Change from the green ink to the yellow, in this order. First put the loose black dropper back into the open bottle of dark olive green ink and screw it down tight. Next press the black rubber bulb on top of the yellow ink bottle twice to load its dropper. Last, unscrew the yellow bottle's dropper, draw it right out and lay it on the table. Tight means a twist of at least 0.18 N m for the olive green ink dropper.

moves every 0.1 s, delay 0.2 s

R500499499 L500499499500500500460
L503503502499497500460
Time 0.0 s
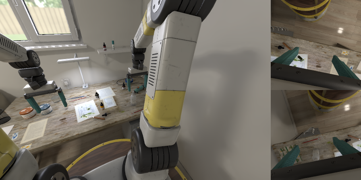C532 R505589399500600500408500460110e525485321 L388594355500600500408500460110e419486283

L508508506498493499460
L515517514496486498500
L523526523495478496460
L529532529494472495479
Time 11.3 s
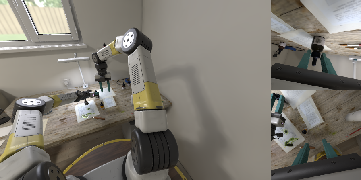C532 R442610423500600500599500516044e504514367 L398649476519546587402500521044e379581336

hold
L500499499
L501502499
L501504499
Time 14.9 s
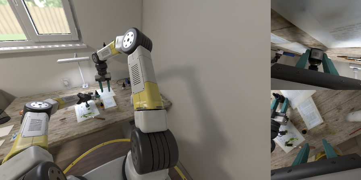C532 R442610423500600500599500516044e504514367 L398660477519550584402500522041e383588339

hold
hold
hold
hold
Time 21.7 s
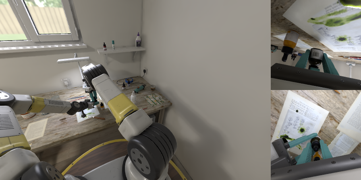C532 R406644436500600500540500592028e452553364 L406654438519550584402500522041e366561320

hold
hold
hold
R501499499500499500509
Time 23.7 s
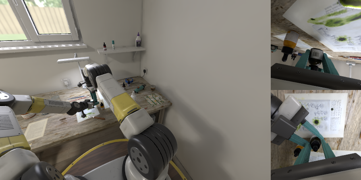C532 R406644436500600500422500563037e456552367 L406654438519550584402500522041e366561320

R502499499500446500500
R501500499500459500500
R501499499500481501500
hold
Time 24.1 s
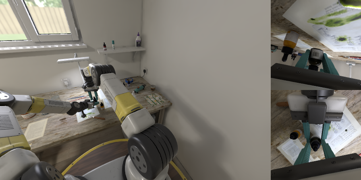C532 R407642437500600500400500496037e461551371 L408652439519550584402500522041e368560321

R502499499500500500500
hold
hold
R501499498500500500494
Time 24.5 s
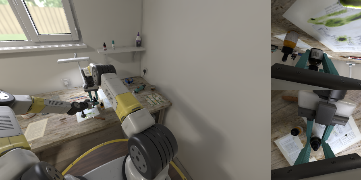C532 R407642437500600500402500479037e462550371 L408652439519550584402500522041e368560321

hold
R501499499
hold
R501500499500500500494
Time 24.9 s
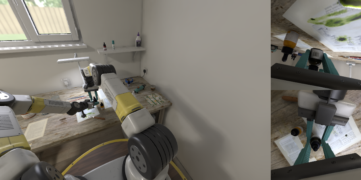C532 R407642437500600500402500479037e462550371 L408652439519550584402500522041e368560321

hold
R501499499500503500494
R501499499500520500500
R501500499500541500500
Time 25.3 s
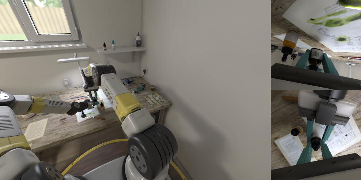C532 R407642437500600500402500480028e462551371 L408652439519550584402500522041e368560321

R501500498501551500500
R501499498501553500500
R501499498500554501500
R500500499500554501500
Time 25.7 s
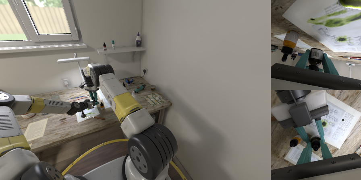C532 R407643437500600500405500530028e460551370 L408652439519550584402501522041e367560321

R500500499500553500500
R500500499500553500500
R501499499501553500500
R501499499501554500500
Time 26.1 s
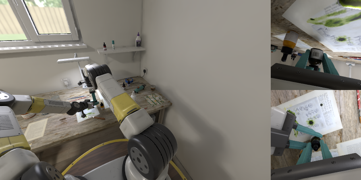C532 R407643437500600500457500590028e457551368 L407652439519550584402501522041e368560321

R501499499500554500500
R500500499500551500500
R500500499500534500500
hold
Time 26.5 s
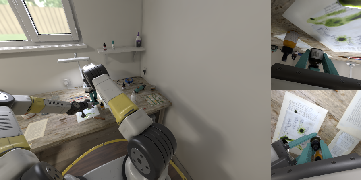C532 R406645436500600500544500590028e453553365 L406654438520550584403501523041e366562320

R501499499500504501500
hold
hold
hold
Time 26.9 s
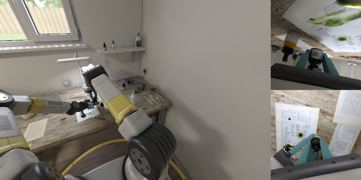C532 R406645436500600500560500580027e452553364 L406654438521550584403500524041e365562319

R501500499500502500500
hold
hold
hold
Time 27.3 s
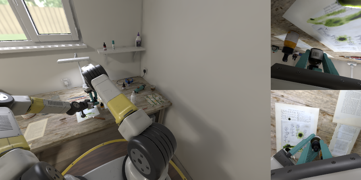C532 R406644436500600500560500580027e452553364 L406654438521550584403500524041e365562319

hold
hold
hold
hold
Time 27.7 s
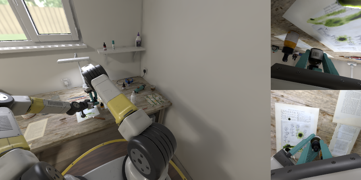C532 R406645436501600500560500580027e452553364 L406654438521550584403500524041e365562319

hold
hold
hold
hold
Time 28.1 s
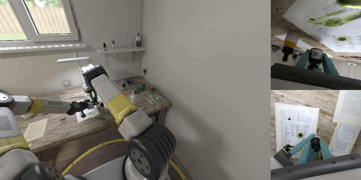C532 R406645436501600500560500580027e452553364 L406654438521550584403500524041e365562319

hold
hold
hold
hold
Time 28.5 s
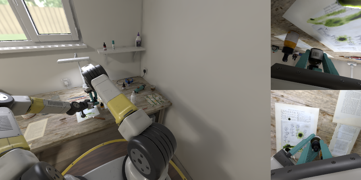C532 R406645436501600500560500580027e452553364 L406654438521550584403500524041e365562319

hold
hold
hold
hold
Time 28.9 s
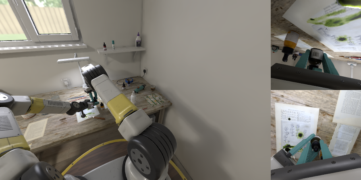C532 R406645436501600500560500580027e452553364 L406654438521550584403500524041e365562319

hold
hold
hold
hold
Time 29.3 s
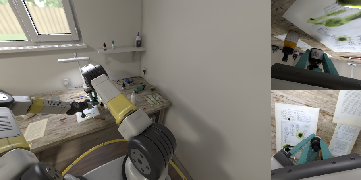C532 R406645436501600500561500580027e452553364 L406654438521550584403500524041e365562319

hold
hold
hold
hold
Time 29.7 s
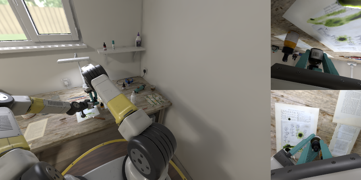C532 R406645436501600500561500580027e452553364 L406654438521550584403500524041e365562319

hold
hold
hold
hold
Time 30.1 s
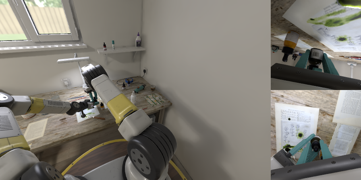C532 R406645436501600500561500580027e452553364 L406654438521550584403500524041e365562319

R501500499500502501514
hold
hold
R501499499500501500500
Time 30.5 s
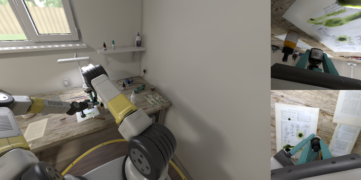C532 R406645436500600500561500579027e452553364 L406654438521550584403500524041e365562319

hold
hold
hold
R502493499
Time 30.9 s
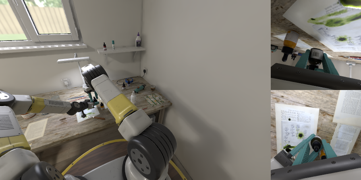C532 R405645436500600500561500579041e452554364 L406654438519550584402500522041e366561320

R502485498
R505474497500498500500
R510465495500496500500 L501499501
R516462491500493500500 L499499507
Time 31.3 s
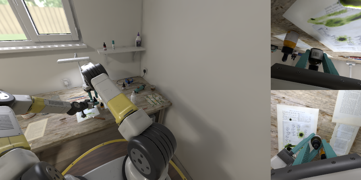C532 R406642436500600500562500579041e452552364 L406654438519550584402500522041e366561320

R520464488500491500500 L497499515
R518473490500492500500 L494499526
R513483493500494500500 L491499536
R507493496 L490500541
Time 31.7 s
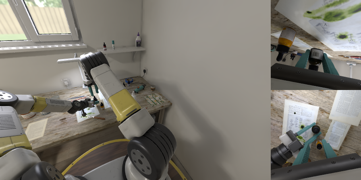C532 R412625433500600501552499585041e456537359 L405654443519550584403500522041e367563322

R503497498 L489500542
L489500542
L490502540
L492506533
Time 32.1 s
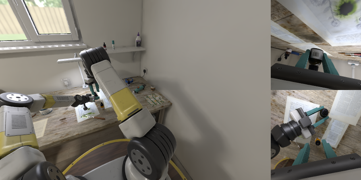C532 R416620432500600501549500587041e460529358 L402653460520550584403500522041e374570330

L494510524
L497511513
L499510505
L500506501
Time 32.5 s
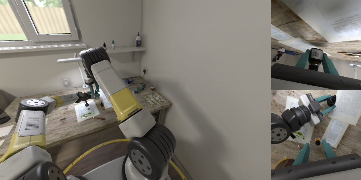C532 R416620432500600500549500587041e460529358 L399656475520550584403501522041e381583338

L501503499
L501500499
hold
hold
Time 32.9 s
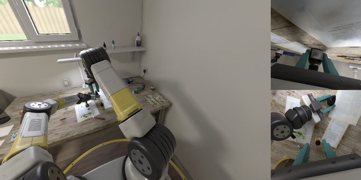C532 R416620432500600500549500587041e460529358 L398659477519550584402500522041e383588339

hold
L501499499500500500516
hold
hold
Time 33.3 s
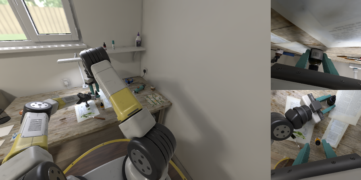C532 R416620432500600500549500587041e460529358 L398659477519550584402500522041e383588339

hold
hold
hold
hold
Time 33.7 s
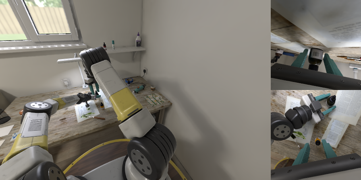C532 R416620432500600500549500587041e460529358 L398659477519550584402500522053e383588339

hold
hold
hold
hold
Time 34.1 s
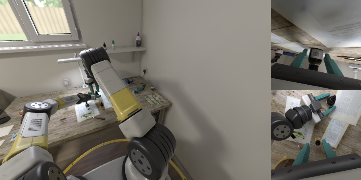C532 R416620432500600500549500587041e460529358 L398659477519550584402500522057e383588339

hold
hold
hold
hold
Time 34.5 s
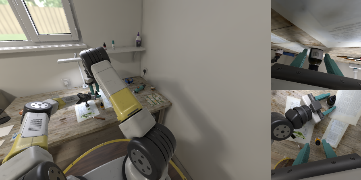C532 R416620432500600500549500587041e460529358 L398659477519550584402500522057e383588339

hold
hold
hold
hold
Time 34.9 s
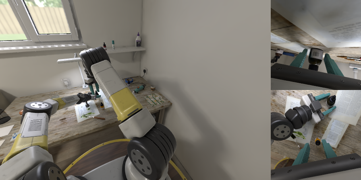C532 R416620432500600500549500587041e460529358 L398659477519550584402500522057e383588339

hold
hold
hold
hold
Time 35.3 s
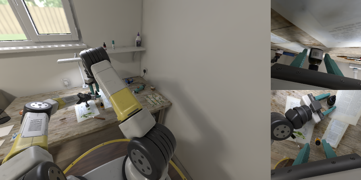C532 R416620432500600500549500587041e460529358 L398659477519550584402500522057e383588339

hold
hold
hold
hold
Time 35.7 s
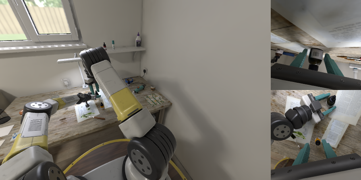C532 R416620432500600500549500587041e460529358 L398659477519550584402500522057e383588339

hold
hold
hold
hold
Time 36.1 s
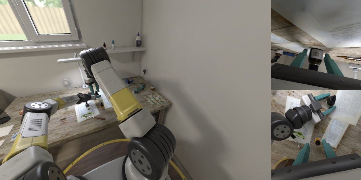C532 R416620432500600500549500587041e460529358 L398659477519550584402500522057e383588339

hold
hold
hold
hold
